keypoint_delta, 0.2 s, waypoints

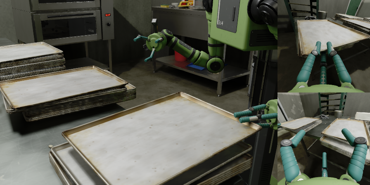R 28 252 1194, -45 3 -89, -78 -50 38, 102. L 271 337 671, -98 7 -17, -18 -54 82, 20. Camera 429, 0 36 93, 100 0 0

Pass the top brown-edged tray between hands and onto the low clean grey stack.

R500500500504502499497498502 L498525498504506484496484516
